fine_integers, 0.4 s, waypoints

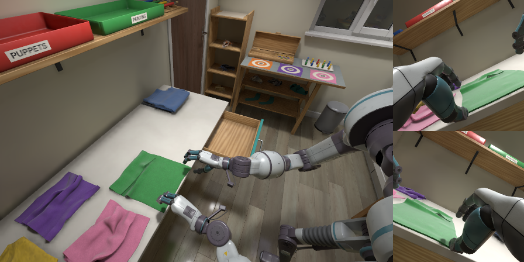R 689 -56 872, 70 12 -71, 71 -2 70, 58, tips 21 19 153, 30 97 155, 6 97 154. L 690 166 866, 69 -13 -71, -72 0 -70, 57, tips 22 -19 153, 30 -97 155, 6 -97 154. Base. Camera 462 468 1649, 27 -68 -68, -91 -40 4
68937,-5613,87160,17746,18306,8518,5763,2096,1885,15324,2998,9679,15494,556,9698,15443,68959,16621,86649,-17631,18514,-8495,5742,2163,-1897,15329,3002,-9680,15482,578,-9679,15427,0,0,0

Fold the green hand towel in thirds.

66955,-5738,81836,14222,15081,11440,5656,2090,2010,15322,3001,9698,15492,555,9652,15443,66851,16761,81140,-14108,15242,-11337,5654,2184,-1871,15330,3005,-9678,15480,576,-9711,15428,4,0,0
